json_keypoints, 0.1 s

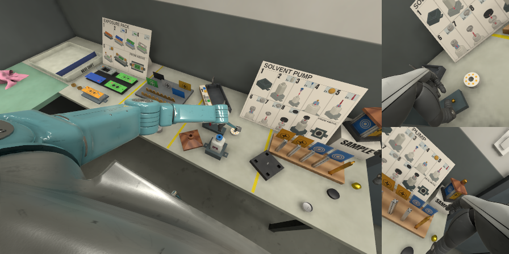R 553 -401 203, 0 0 -100, 98 -17 0, 96, tips 15 -12 123, 21 106 124, 4 106 125. L 578 127 45, -1 0 -100, -99 -16 1, 10, tips 17 -29 106, 18 -64 108, 6 -43 74. Base. Camera 97 35 678, 51 29 -81, 49 -87 0
{"right": {"points": [553.4, -400.7, 322.7, 496.0, -390.7, 202.8, 610.2, -411.0, 202.6], "thumb": [15.0, -12.0, 123.1], "index": [21.2, 105.6, 124.2], "middle": [4.0, 106.3, 125.3]}, "left": {"points": [579.4, 127.1, 164.7, 563.5, 124.3, 44.9, 592.6, 129.1, 44.5], "thumb": [17.4, -29.2, 106.3], "index": [17.9, -64.3, 107.8], "middle": [6.2, -43.4, 74.4]}, "base": [0.0, 0.0, 0.000]}

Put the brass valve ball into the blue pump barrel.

{"right": {"points": [553.3, -400.7, 322.8, 495.9, -390.7, 202.9, 610.1, -410.9, 202.7]}, "left": {"points": [579.1, 127.6, 143.8, 563.4, 124.6, 23.9, 593.1, 129.7, 23.7], "thumb": [17.5, -28.8, 106.1], "index": [17.8, -64.8, 108.1], "middle": [6.2, -43.4, 74.7]}}
